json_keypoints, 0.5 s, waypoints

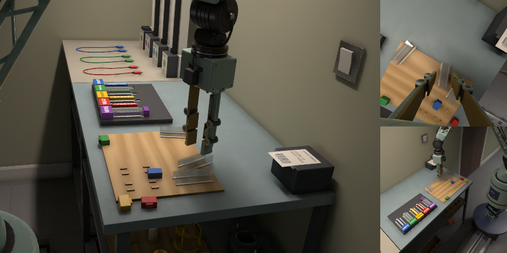R 529 -398 940, 1 1 -100, -76 -65 -1, 51. Base. Camera -480 -344 1438, 91 -2 -41, 1 -100 9
{"arm": {"points": [528.2, -399.2, 1060.3, 556.5, -375.0, 940.8, 502.5, -421.7, 939.9]}, "base": [0.0, 0.0, 0.000]}

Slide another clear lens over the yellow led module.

{"arm": {"points": [523.5, -394.3, 1026.3, 550.2, -371.3, 906.2, 496.3, -418.1, 906.5]}, "base": [-0.1, -0.1, 0.000]}
